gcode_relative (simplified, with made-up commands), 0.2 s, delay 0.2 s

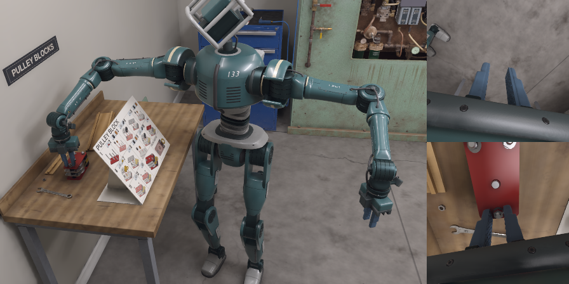R 430 -561 87, 0 0 -100, -47 88 0, 19. L 309 622 100, 0 0 -100, 80 60 0, 26. Base. Camera 1339 565 1042, -75 -37 -56, -42 91 -4

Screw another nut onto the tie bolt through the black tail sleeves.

T1 G91 G1 X0.4 Y0.2 Z0.1 A0.0 B0.0 C22.9 S19.3
